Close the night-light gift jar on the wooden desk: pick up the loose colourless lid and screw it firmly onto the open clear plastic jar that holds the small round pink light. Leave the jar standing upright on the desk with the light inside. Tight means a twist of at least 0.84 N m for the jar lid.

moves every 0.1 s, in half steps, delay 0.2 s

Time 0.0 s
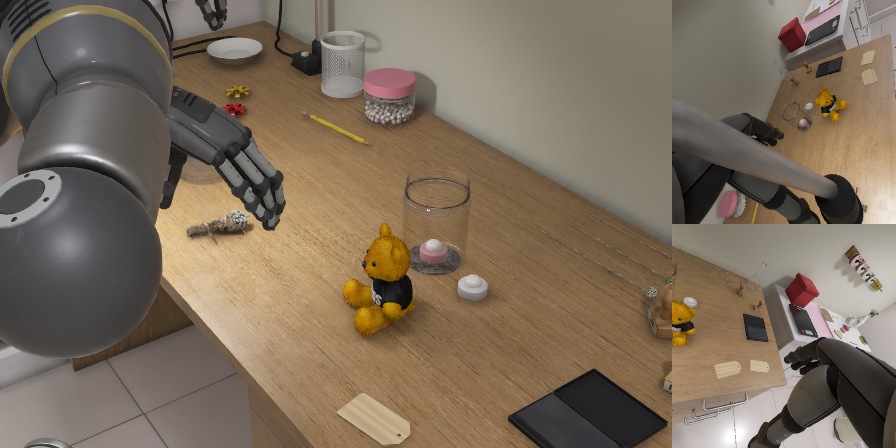C532 R478600416500600500599500484081t513490603i518589604m503590605r489590602l476588586e471564341 L454593513500600500401500516080t513510603i518411604m503410605r489410602l476412586e383608535

hold
Rt500499500i500502500
Rt500493497i500508496m500505498r500502499
Rt499487493i500514492m500512493r500508496l500504497
Rt500483488i500521486m500517488r500515490l499510493
Rt499486489i500515489m500512491r500516489l498515486
Ri500511491m500510492r500510492l498513488
Rt501496496i500507493r500507494
Ri500505494
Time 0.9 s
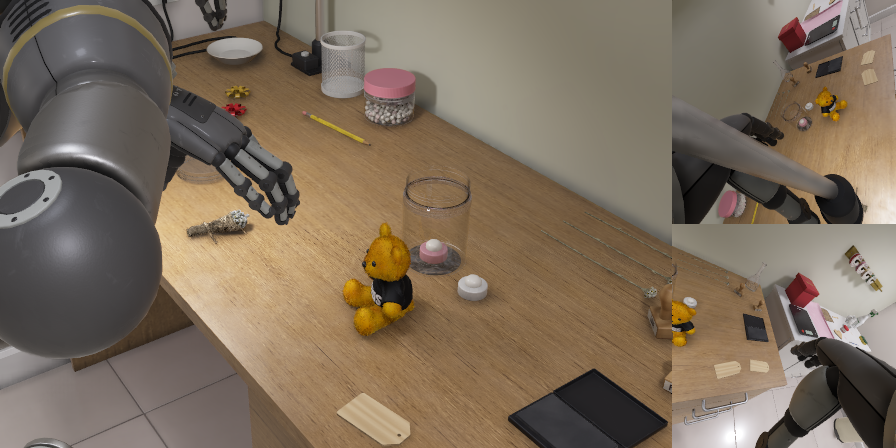C532 R478600416500600500599500484081t512471591i517607595m503606594r489606592l475598578e471564341 L454593513500600500401500516080t513510603i518411604m503410605r489410602l476412586e383608535

Ri500504495r500503498l499503496
Ri500503496 L500500503
Ri501503496 L503502517501496496500
Ri501502496 L500500500500500500500
hold
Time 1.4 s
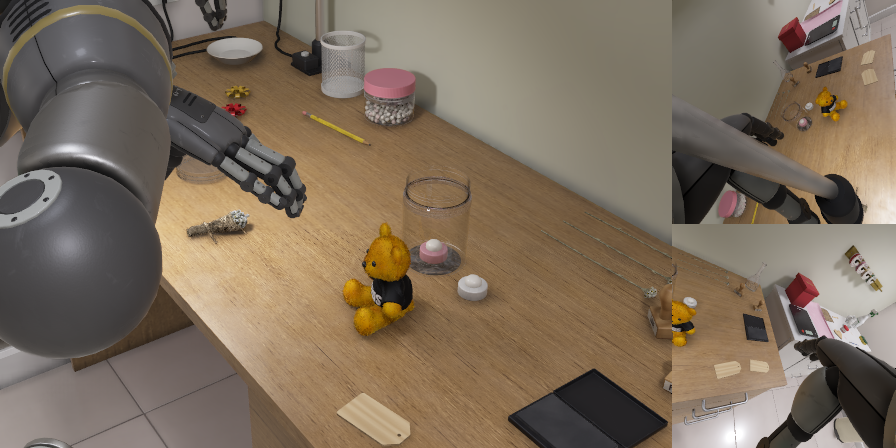C532 R478600416500600500599500484081t513469589i517610592m503611591r489611588l474604572e471564341 L455593514500600500401500516080t513510603i518411604m503410605r489410602l476412586e383609534

hold
Ri500499500
hold
Ri500498501r500499501l501500500
R513510502507500499500t500504504i500495504m500496504r500496503l501497504e496498487 L498504513e487498496
R532524505520500497500i500495504m500495504r500494504e491506467 L497510534e469496491
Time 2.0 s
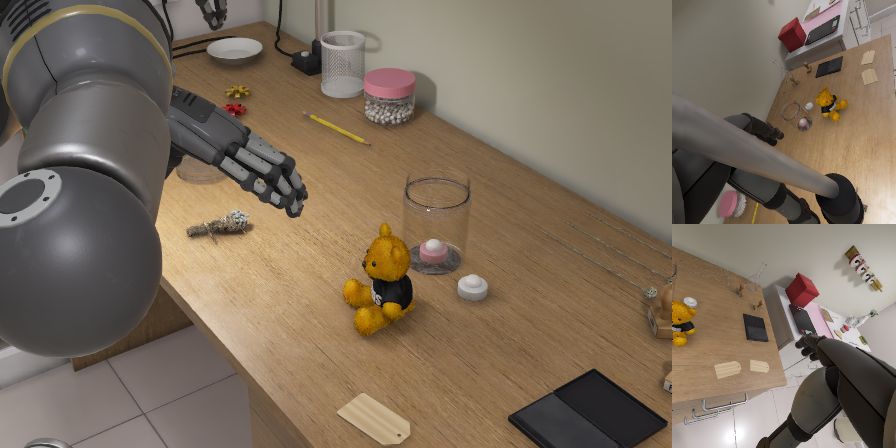C532 R478600416500600500599500484081t513469589i518611589m503611591r489611588l474604571e471564341 L454593514500600500401500516080t513510603i518411604m503410605r489410602l476412586e383608535

R555540508535498496500i500496504m500495504r500495504e491538448 L492518561e461502485
R572554511547498494500t499503502i500497502 L489526583e466512482
R582564513551498492500t499501501i500499500m500499500 L489538595500494500500
R585564515554498492500t500505503i500496502m500497501 L490546596500484500500
R585564515554498492500t500499499i500500501m500500501 L489558592500476500500
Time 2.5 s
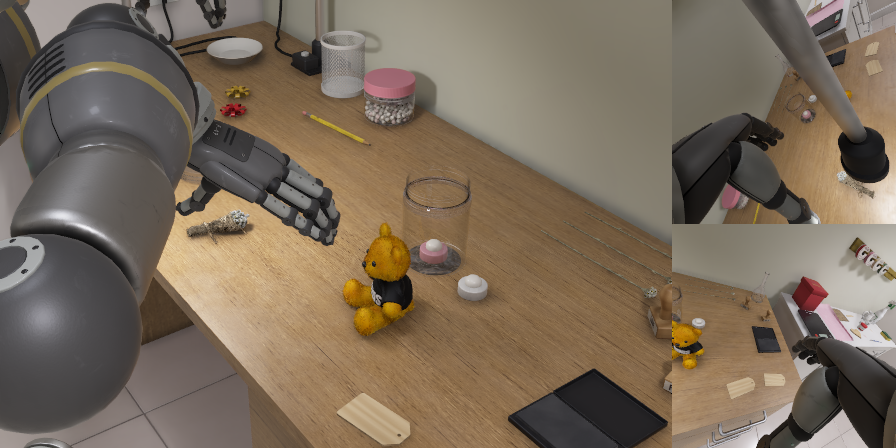C532 R491610419503596527599501485081t513473593i518605594m503605595r489605593l475601575e468577329 L453598528500600500401500516080t513510603i518411604m503410605r489410602l476412586e375610531

R586566514554498492500t500501501i500501500m500500501 L492568586503472500500
R585568515554498492500t500508505i500497502m500498501e469618480 L495580578503472500500
R585566515554498492500t500500501i500500499m500500499e468618495 L496586568500472500500
R586568517554498492500t500498498i500501499m500501499e470608509 L495592558500470500500
R587568518557498492500i500502499e474596525 L496596551501472499500
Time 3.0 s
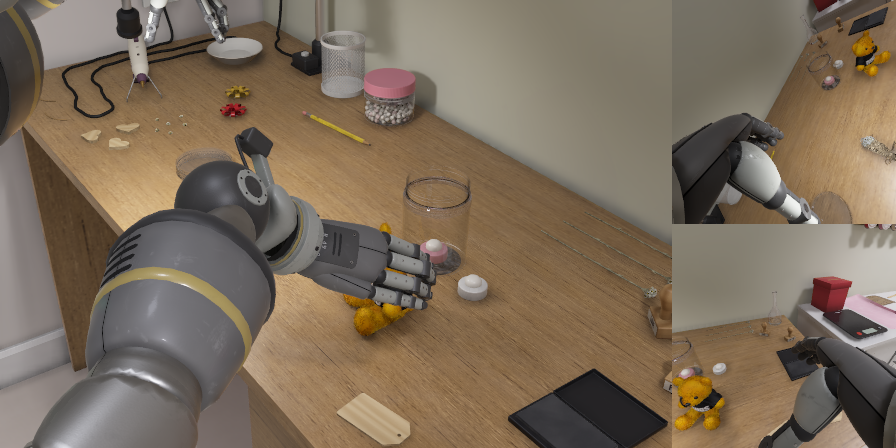C532 R513626425507572569599502489081t513478597i518602596m503603597r489605593l475601575e461606322 L450616551500600500400500493080t513510603i518411604m503410605r489410602l476412586e369617525

R585568518555498494500e478590544 L498592541501474499500
R585568518552498494500e483584563 L501580533500476500500
R576562518544500494500e497558569 L500564525501482501500
R568554515530502496500e517518564 L500550520500486500500
R556538512517502497500e527486554 L500530511500492500500
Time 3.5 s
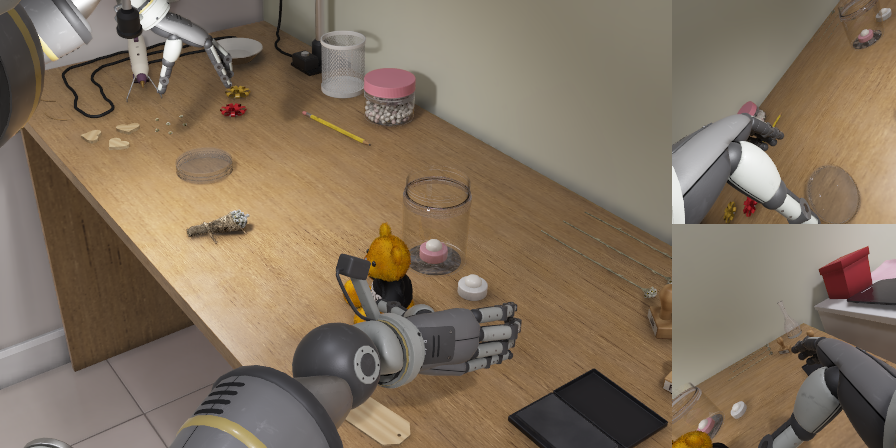C532 R536643430507532595600501492081t513474594i518604595m503605595r489605593l475601575e457626334 L450639562500600499405500469080t513510603i518411604m503410605r489410602l476412586e366625518

R542528509 L500512506500496500500
R525518506
hold
L500500497
hold
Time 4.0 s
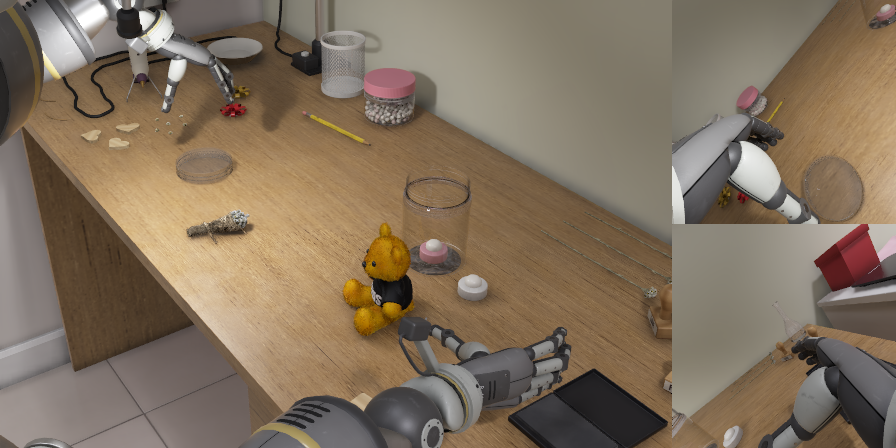C532 R547651433508521597600500491081t513474594i518604595m503605595r489605593l475601575e463622343 L450644565500600500407500464080t513510603i518411604m503410605r489410602l476412586e367627517

L500500500
Lt500501500i500498500
Lt500507497i500492496m500495498r500498499
Lt500514493i500488493m500490494r500492496l500496497
Lt499517489i500483489m500483488r500486492l499491493
Lt500514489i500485489r500485490l498485486
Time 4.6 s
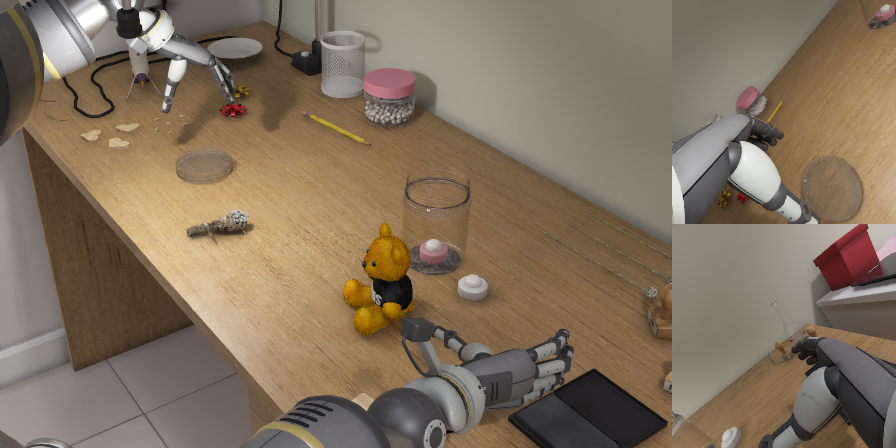C532 R547651433509521597600500491081t513474594i518604595m503605595r489605593l475601575e463623343 L450644565500600500407500464080t513514602i518408603m503408604r489409602l476412586e367627517

Li500489491m500491493l498487488
Lt500504496m500494496r500494495
Li500497496r500495496
Lr500497497l499497496
hold
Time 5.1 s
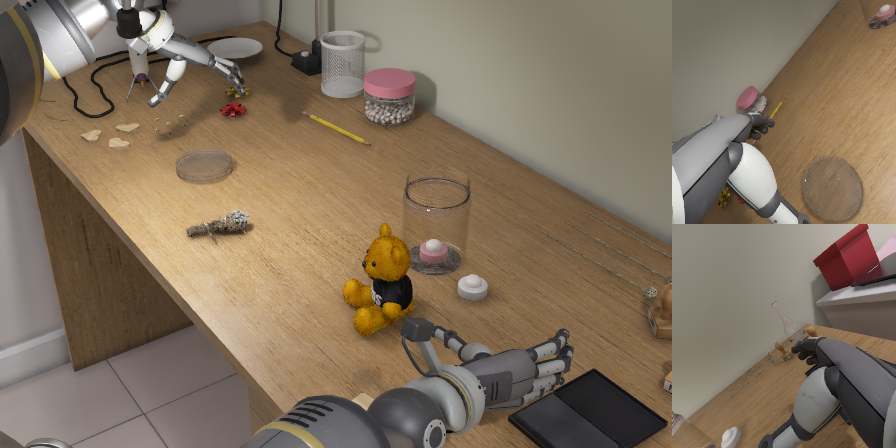C532 R547651433509521597600500491081t513474594i518604595m503605595r489605593l475601575e463623343 L450644565500600500407500464080t512531590i518391591m503390592r489392590l475398574e367627517

L497502503501500499500t499500500l499497496
L496506507504500499500e511524489
L493512510506498500500e522544479
L493518510506498500500e532556472
L491524508e542562468
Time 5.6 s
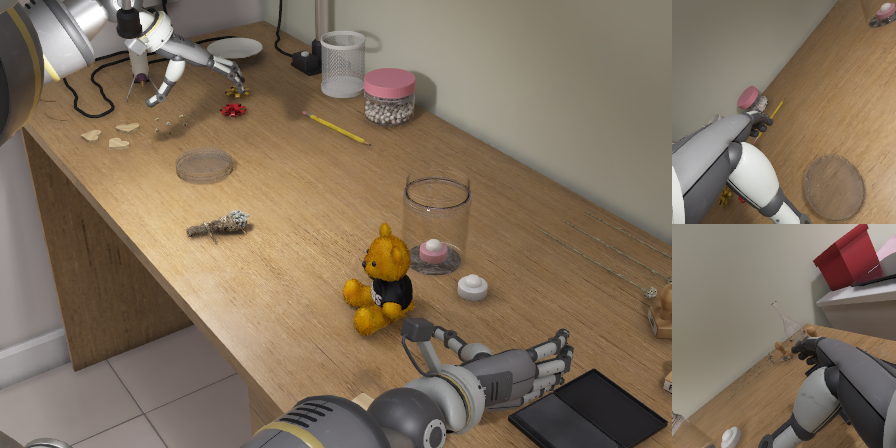C532 R547651433509521597600500491081t513474594i518604595m503605595r489605593l475601575e463623343 L449645566501600502407501464080t512531589i518390590m503389591r489389588l475397573e369631515

L491530506503498500500e553566463
L497536500e560566459
L502538493499500501500e567562457
L504538487496500501500e569554459
L509536483496500501500e566544461
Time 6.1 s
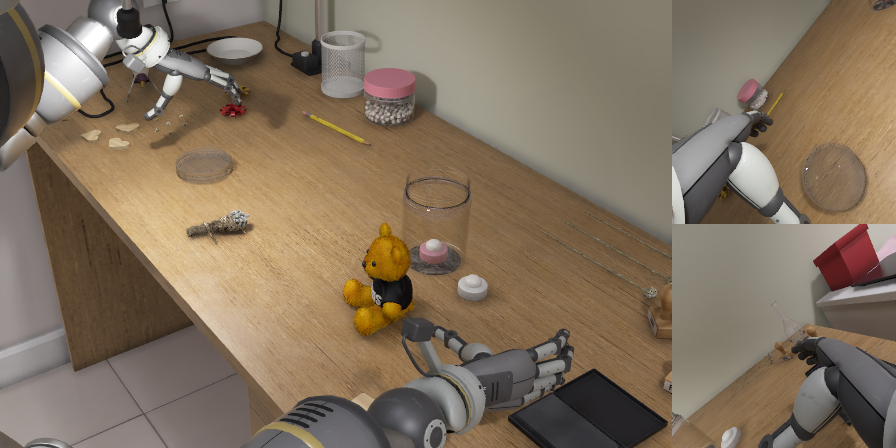C532 R547651433509522597600500491081t513474594i518604595m503605595r489605593l475601575e463623343 L447653567501600504407502463080t511531590i518390590m503389591r489389588l474397572e383648505

L510530485496502501500e556532468
L510522487496502501500e540520478
L506512492e524510488
L501504496
Ll500498498
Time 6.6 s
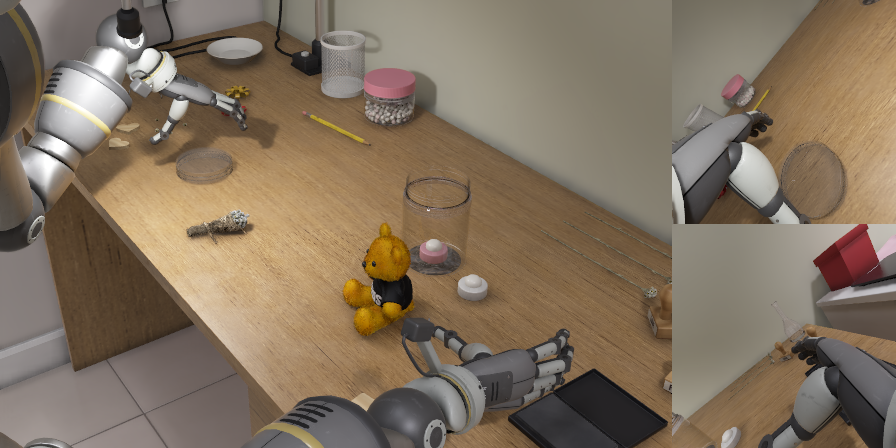C532 R547651433509522597600500491081t513474594i518604595m503605595r489605593l475601575e463623343 L450661563500600500407500464080t511531590i518390590m503389591r489389588l474396572e396656498

hold
hold
L500516500t501497502i500503503m500504503r500504503l501504505
L501532501t501493505i500507506m500508506r500507506l502507508
L500540500t501490508i500510508m500510508r500510508l502509509
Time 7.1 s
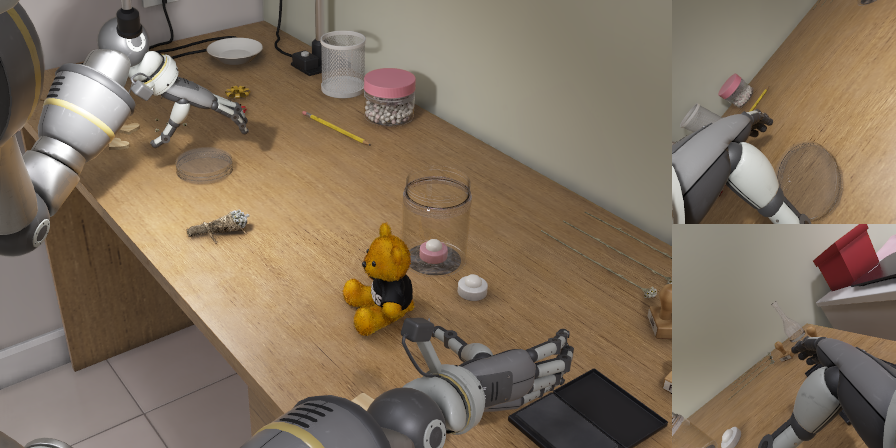C532 R547651433509522597600500491081t513474594i518604595m503605595r489605593l475601575e463623343 L450661563500600500407500464080t511531590i518390590m503389591r489389588l474395570e396656497

L500534500499502499500t501491507i500506505m500505504r500505504l501504504
L500528500t500493505i500506504m500505504r500505504l500503503
L500520500500500500500t500500501i500502501m500502501r500504502
L500512500t500502498i500505502m500504501
Lt500504497i500502501m500502501
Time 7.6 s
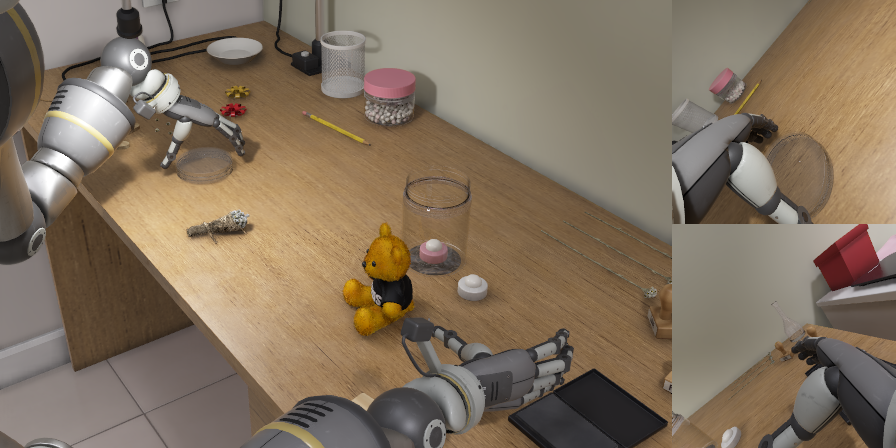C532 R547651433509522597600500491081t513474594i518604595m503605595r489605593l475601575e463623343 L450670563500600500406500465080t513519599i518401598m503400599r489399596l476403579e395658494

Lt500499500
Lt500497502i500498500m500499500r500502501l500502501
Lt500494503i500501501m500501500r500504503l500504503
Lt500498501i500502502m500503502r500502501l500502501
Lt500496502i500506503m500507504r500504503l500503502
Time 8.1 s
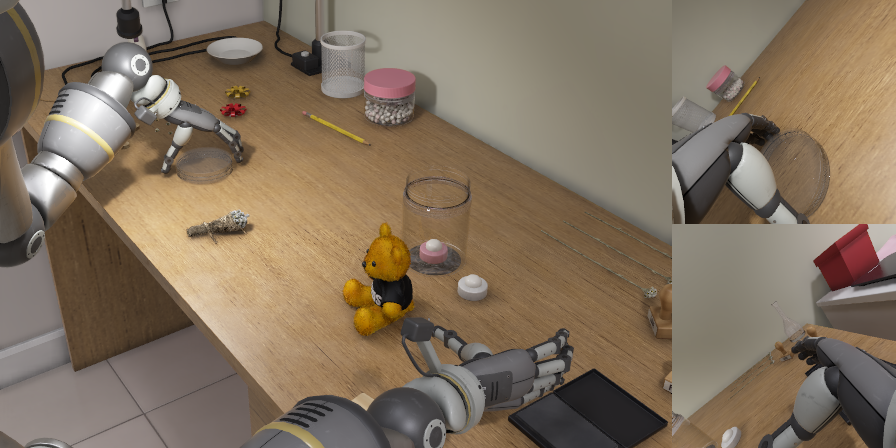C532 R547651433509521597600500491081t513474594i518604595m503605595r489605593l475601575e463623343 L450671563500600500407500464080t513520598i517402599m503402600r489403598l476406581e395658494

Lt500494503i500508504m500509504r500506503l500505504
Lt500491504i500510504m500511503r500509503l500507505
Lt500491504i500511503m500511501r500511501l501508505
Lt500501500i500499500m500505501r500511500l501508504
Lt500496501i500498500m500501501r500502500l500502501
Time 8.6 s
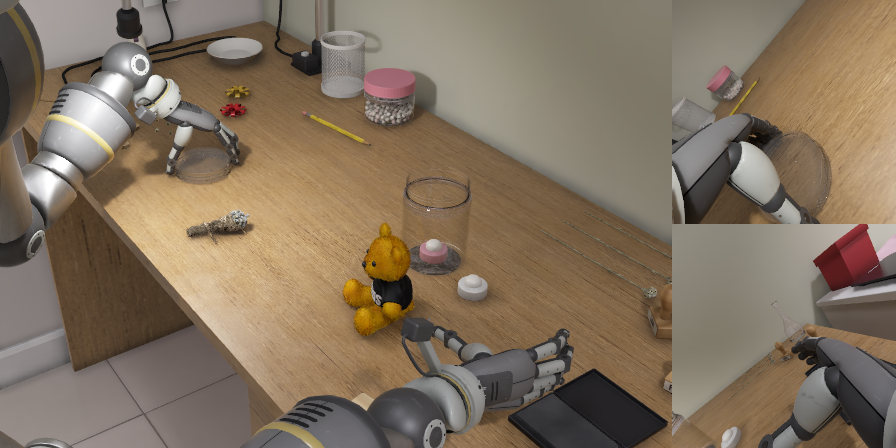C532 R547651433509521597600500491081t513474594i518604595m503605595r489605593l475601575e463623343 L450671563500600500407500464080t512513602i517411604m503412605r490412602l476413586e395658494

Lt500489502i500501500r500498500
Lt500484504i500506502m500501500r500497500l500498499
Lm500503500r500501500
Lt500488504i500504501
Lt500492504i500503501
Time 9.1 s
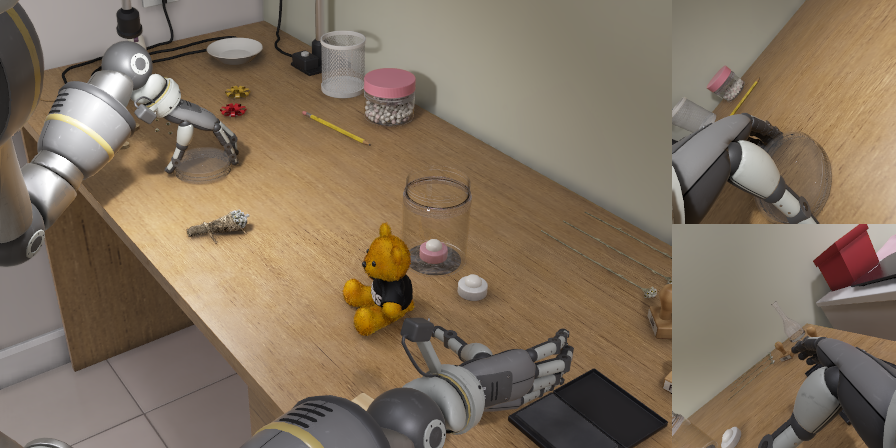C532 R547651433509521597600500491081t513474594i518604595m503605595r489605593l475601575e463623343 L450670563500600500407500464080t513514600i518410604m503411605r489414602l476417588e395657494

Lm500503500
Lt500491504
L500502500
L500494500
L507478499
L518460496
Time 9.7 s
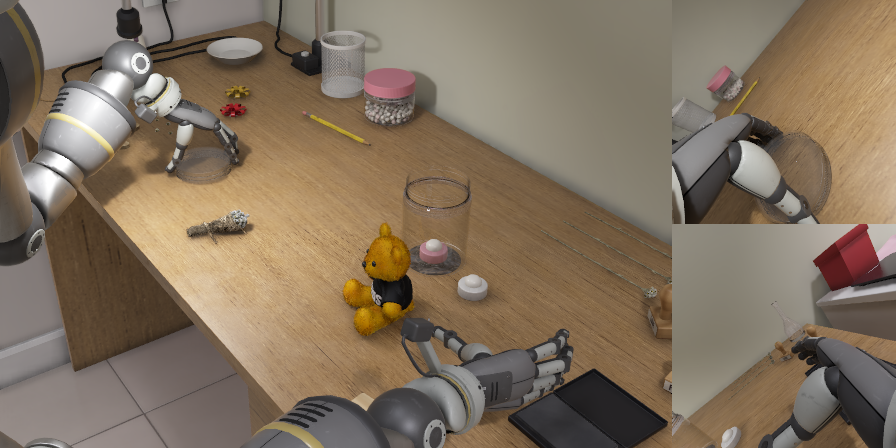C532 R547651433509521597600500491081t513474594i518604595m503605595r489605593l475601575e463623343 L450670563500600500406500465080t513514600i518410604m503411605r489415602l477416588e395657494

L545448489t499491504i499505502m501507501r501503501l500502501e532494522
L572444483t500493503i500506502m500507500r500502500l500503502e551492526
L591446479500496500500t500494502i500506502m500506500l500504502e559490526
L578458483t500503499i500502500m500501500r500502500l500496498
L540478492t500501499i500503499m500502500r500505500l500497498
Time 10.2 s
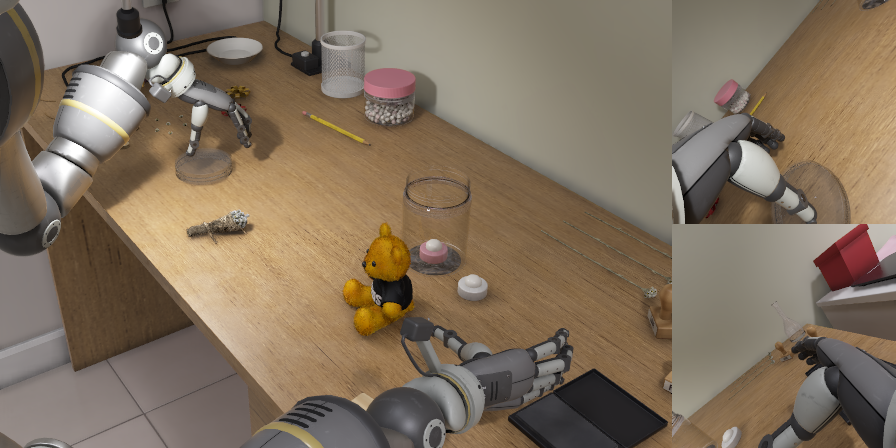C532 R547651433509522597600500491081t513474594i518604595m503605595r489605593l475601575e463623343 L461658560500600500407500464072t513502606i517416606m503419605r490418602l476418589e404655500

L510494499500498500500i500505499m500504500r500505500l500499500
Lt500498499i500505498l500502501
Lt500497499i500500499l500503501
L500500500t500497500i500501500l500501501
L496500501t500501500i500496500m500496500r500496500
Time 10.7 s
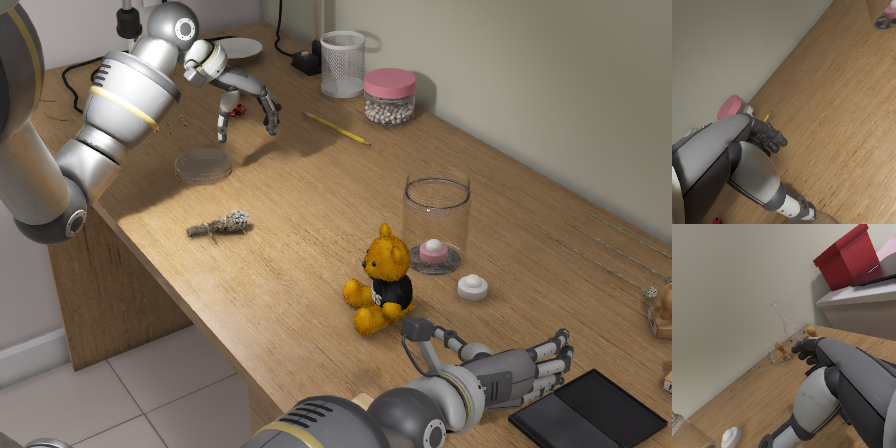C532 R547651433509521597600500491081t513474594i518604595m503605595r489605593l475601575e463623343 L469654559500600500408500462065t513501605i517424605m503424605r489423602l477418589e408654502

L483502503t500506500i500493500m500492500r500492500l500498499
L469506505t500509499i500490499m500490500r500492500l500495497
L456508506500502500500t500510498i500490498m500489499r500489499l500492496
L448512509t500510496i500490496m500489497r500489497l500491494
L448518509500502500500t500511495i500490495m500489495r500488496l500492495
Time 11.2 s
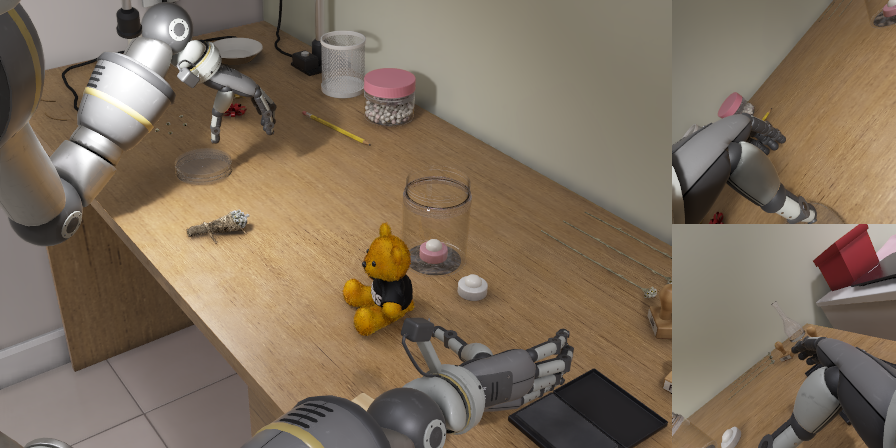C532 R547651433509521597600500491081t513474594i518604595m503605595r489605593l475601575e463623343 L465655559500600500407500462079t513507604i518415605m503415605r489415602l476416587e404655501

L453522509l500494495
L463524508500502500500t500504498m500496498r500496498
L472524505
L479522504l499497498
L484518501
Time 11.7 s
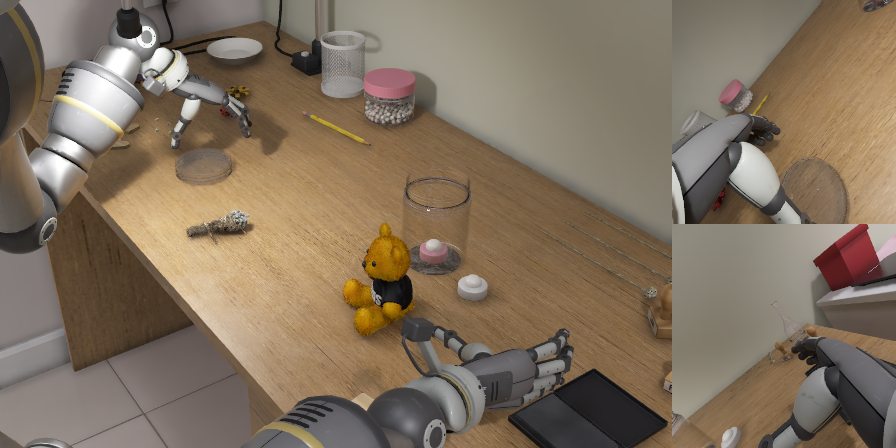C532 R547651433509522597600500491081t513474594i518604595m503605595r489605593l475601575e463623343 L453660561500600500407500464080t513518599i518403600m503402601r489402598l477407582e397656497

L492510500l499498498
hold
hold
L500512500
L499524501e504506487
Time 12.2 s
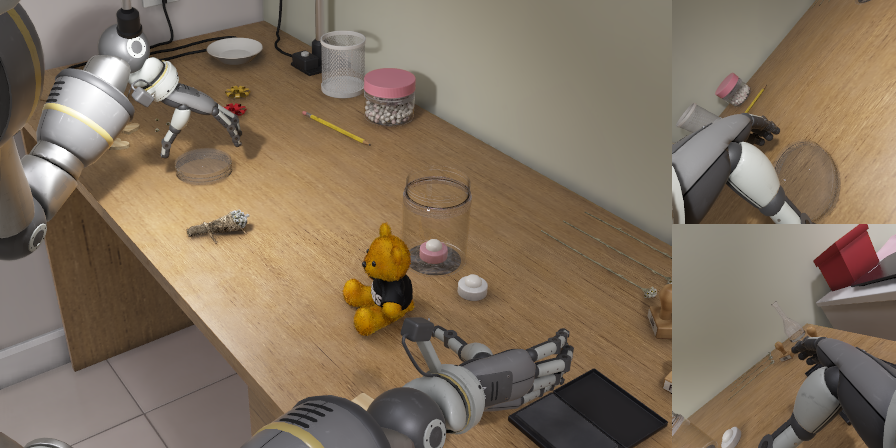C532 R547651433509522597600500491081t513474594i518604595m503605595r489605593l475601575e463623343 L450663562500600500407500464080t513518599i518403600m503402601r489402598l476406582e395657496

L499528501l500498498
L499524501
L497520500
L500514500
L500508500
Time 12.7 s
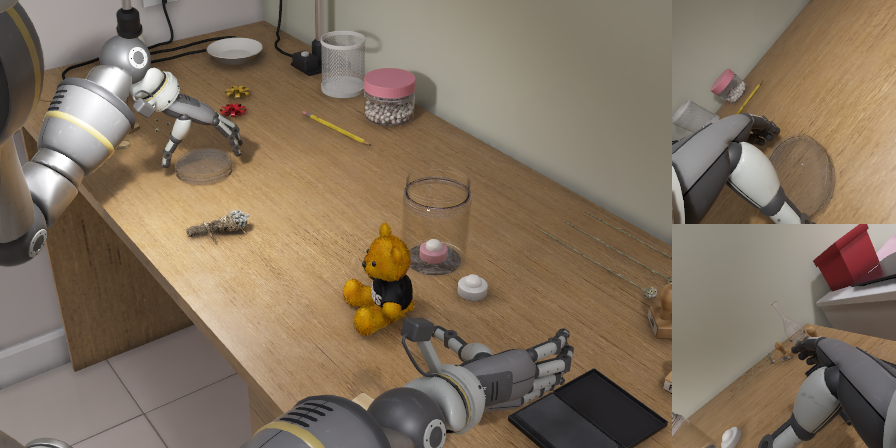C532 R547651433509522597600500491081t513474594i518604595m503605595r489605593l475601575e463623343 L450669562500600500407500464080t513518599i518403600m503402601r489402598l477407582e395658493

L500504500
L500502500
Lt500498501i500501501m500502501r500503501l499506504
Lt500495503i500504503m500505503r500506503l500508505
Lt500492504i500508504m500508504r500509504l500509505
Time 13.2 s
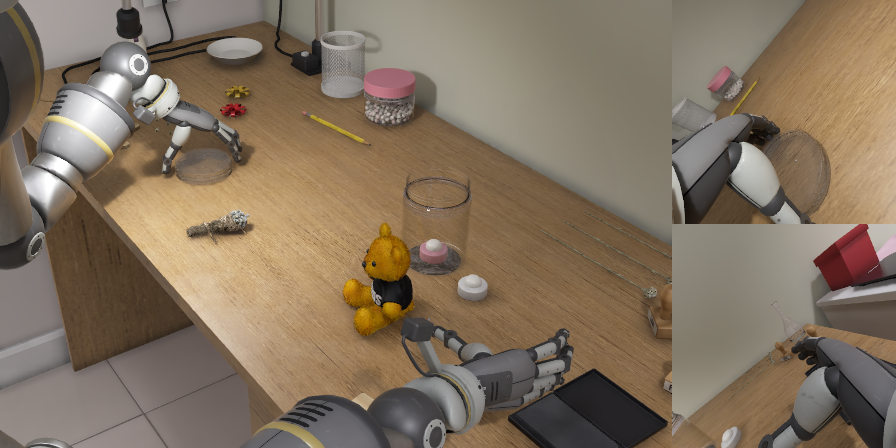C532 R547651433509521597600500491081t513474594i518604595m503605595r489605593l475601575e463623343 L449670562500600500407500464080t513518599i518403600m503402601r489402598l477408582e395658493

Lt500490504i500510504m500510503r500510503l500505503
Lt500489503i500511503m500511502r500510502l499504502
Lt500501500i500498499m500501500l499501500
Lt500496501i500499500m500498500r500499500l500494497
Lt500489503i500501501m500498500r500497500
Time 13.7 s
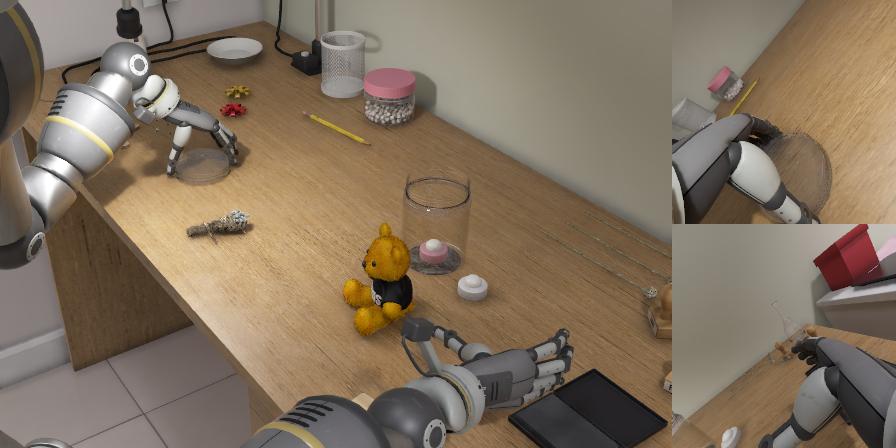C532 R547651433509521597600500491081t513474594i518604595m503605595r489605593l475601575e463623343 L450670562500600500407500464080t513512602i518412604m503412605r489415602l477420590e395658493

Lt500486503i500505501m500501500
Lt499489503i500506502m500503501r501502501
Lt499487503i500511503m500509501r501504501l500502501
Li499510504l500503502
Lm500507501r500502500
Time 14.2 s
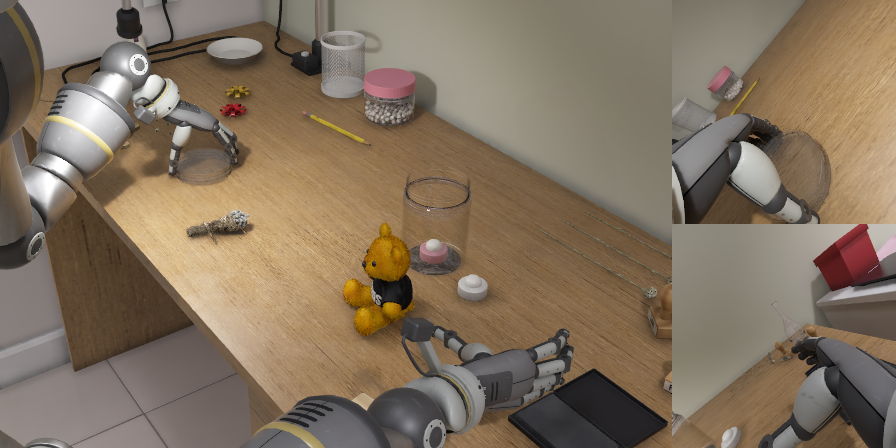C532 R547651433509521597600500491081t513474594i518604595m503605595r489605593l475601575e463623343 L450670562500600500407500464080t513510603i518409603m503409604r489413602l477414587e395658493

L500498500t500485504i499508503
L507482499
L518462496
L545448489m501504501
L571444484
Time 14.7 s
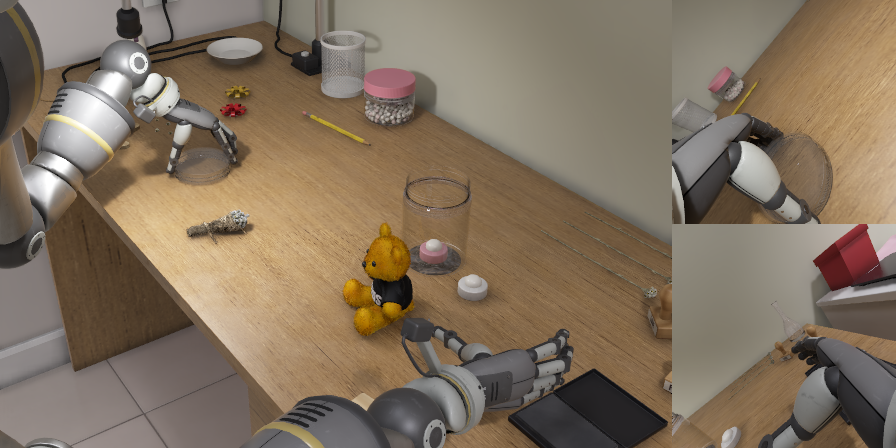C532 R547651433509522597600500491081t513474594i518604595m503605595r489605593l475601575e463623343 L451667562500600500407500464080t513511603i518411604m503412605r489414602l477418589e396657495

L589444480500498500500e562490529
L597448479500492500500
L601450478500480500500
L599452476500468500500
L599456473500460497500
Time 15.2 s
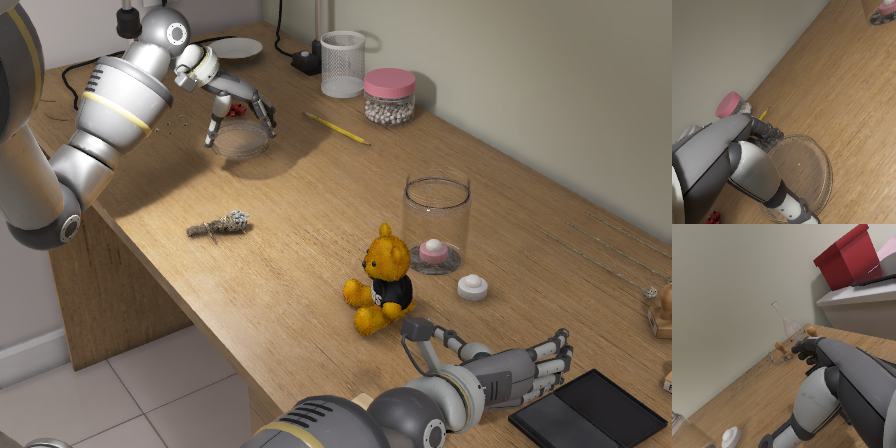C532 R547651433509522597600500491081t513474594i518604595m503605595r489605593l475601575e463623343 L471653557500600500408500460080t513511603i518411604m503411605r489414602l477418589e411654502

L599458470500458497500
L598458466500458500500
L597460459500458500500
L593462449500458500500e591474482
L589468442500458500500
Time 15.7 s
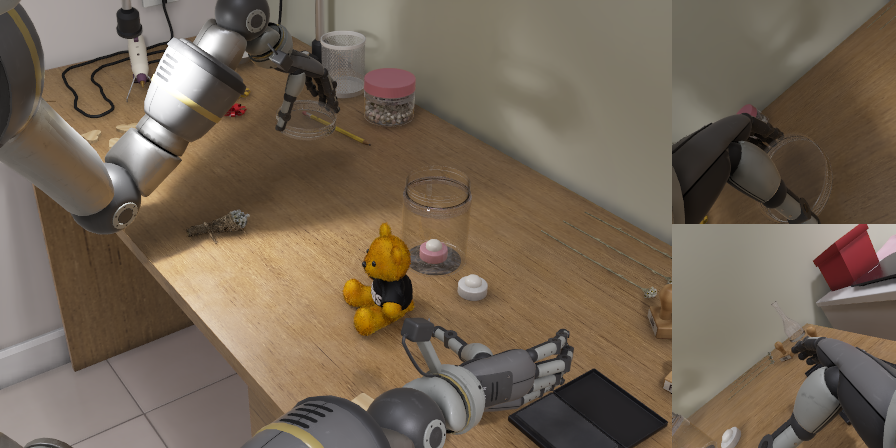C532 R547651433509522597600500491081t513474594i518604595m503605595r489605593l475601575e463623343 L498641550500600500429500430080t513511603i518411604m503411605r489414602l477418589e433649503

L583472431501460499500
L575478422501460499500
L569484413499458499500
L564490408499458499500
L557498406500458500500e569480416
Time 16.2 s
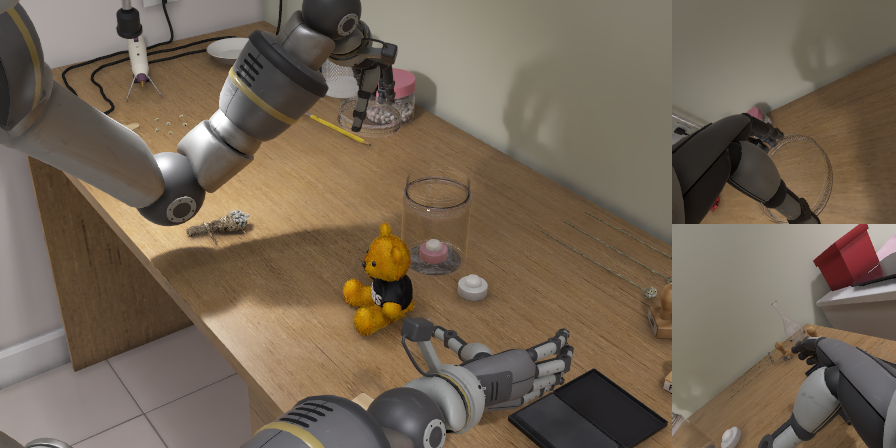C532 R547651433509521597600500491081t513474594i518604595m503605595r489605593l475601575e463623343 L520634532500600501461501408080t513511603i518411604m503411605r489414602l477418589e455642493

L551502406500460500500t500484504i499507502m501504500r500502501e565480392
L542506412500466500500e553480393
L535506424500474500500e537480411
L525508442500482500500e522486440
L518508458500490500500r500501500e513490462
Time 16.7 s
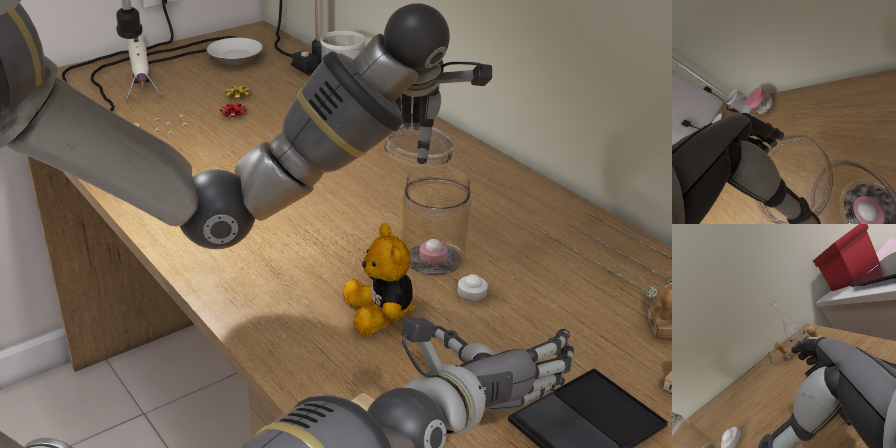C532 R547651433509521597600500491081t513474594i518604595m503605595r489605593l475601575e463623343 L534634508500600500495500400080t513511603i518411604m503411605r489414603l477418589e470637468

L509506478
hold
hold
hold
hold
